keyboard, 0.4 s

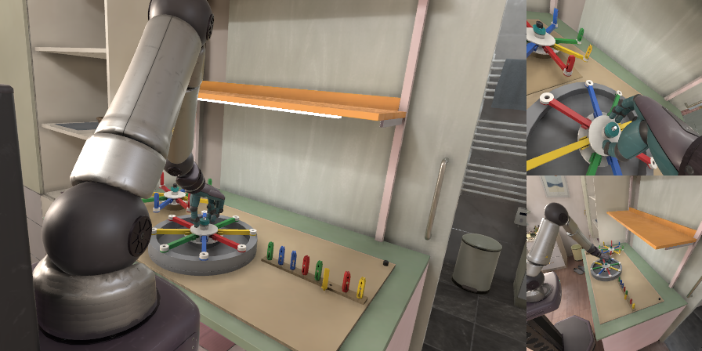R -139 388 910, -1 100 9, 58 -6 81, 41, tips 15 19 124, 24 74 125, 6 75 126, -10 40 66, -21 39 59. Base. Camera 483, 2 26 97, 100 -8 0

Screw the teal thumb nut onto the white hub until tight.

> s1 i1 q38 l3
